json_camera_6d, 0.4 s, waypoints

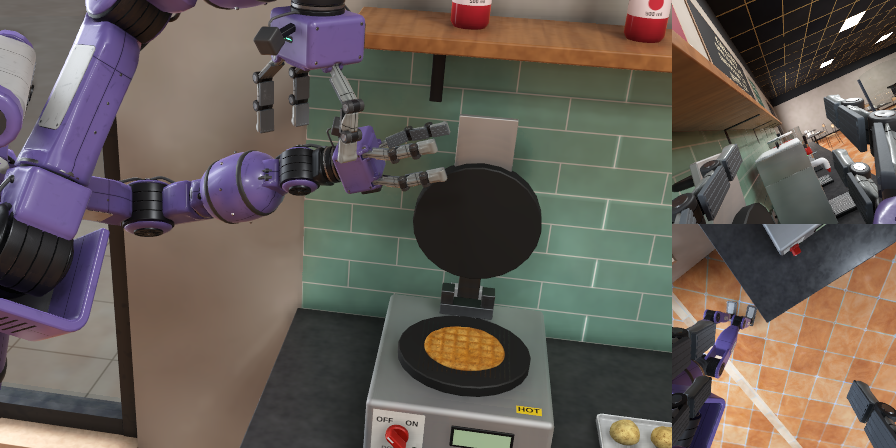R -28 -99 1095, -4 91 42, 58 36 -73, 128. L 163 -129 1441, 91 -15 -38, -22 59 -78, 88. Camera 973, 4 -91 -42
{"right": {"position": [-0.028, -0.099, 1.095], "rotation": [0.813, -0.213, 0.543, 0.582, 0.360, -0.730], "gripper": 0.128}, "left": {"position": [0.163, -0.129, 1.441], "rotation": [-0.337, -0.794, -0.506, -0.224, 0.590, -0.776], "gripper": 0.088}}

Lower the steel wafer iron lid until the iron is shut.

{"right": {"position": [-0.028, -0.099, 1.095], "rotation": [0.813, -0.213, 0.543, 0.581, 0.359, -0.730], "gripper": 0.128}, "left": {"position": [0.164, -0.178, 1.539], "rotation": [0.000, -0.870, -0.493, -0.162, 0.486, -0.858], "gripper": 0.088}}
